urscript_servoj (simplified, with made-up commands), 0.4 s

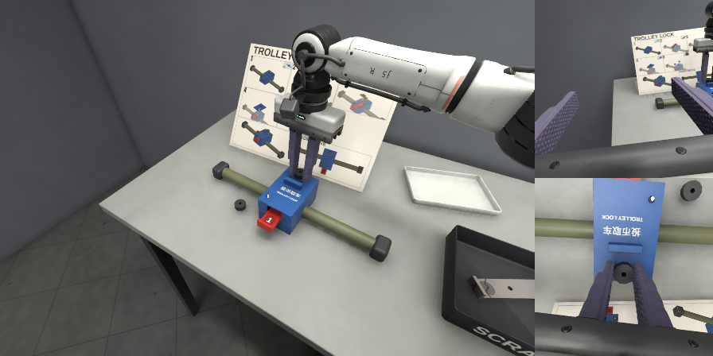R joints 95 17 -91 66 -86 92 -89, 564 -99 884, 1 0 -100, 67 74 1, 26. L joints -14 42 56 114 114 -70 139, 426 414 1057, 81 -58 -7, -58 -81 3, 128. Torso joints 278. Base. Camera 153 -4 1252, 73 -3 -68, -5 -100 0
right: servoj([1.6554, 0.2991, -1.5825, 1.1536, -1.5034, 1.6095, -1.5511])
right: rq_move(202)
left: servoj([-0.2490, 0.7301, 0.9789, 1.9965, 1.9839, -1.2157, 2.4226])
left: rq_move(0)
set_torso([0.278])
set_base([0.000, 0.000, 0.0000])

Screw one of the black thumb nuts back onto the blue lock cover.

right: servoj([1.6628, 0.2956, -1.5954, 1.1526, -1.4969, 1.6056, -0.6597])
right: rq_move(222)
set_base([0.000, 0.000, 0.0003])
